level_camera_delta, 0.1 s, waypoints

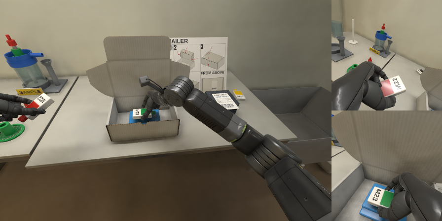R -81 403 456, -51 86 -8, -14 0 99, 26, tips 15 18 124, 15 73 126, 6 45 63, -10 43 56, -22 42 51. L -362 276 326, 48 61 63, 80 0 -60, 27, tips 15 -18 125, 15 -76 125, 6 -43 73, -10 -41 64, -21 -40 59. Base. Head -8 31. Camera 468, 2 65 76, 100 -3 0

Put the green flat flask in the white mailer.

R500500500500500500498t500500500i500500500m500500500r500500500l501499501 L499500500499500500498t499498500i500501500m500500499r500500500l500500500 B500500500 E504500
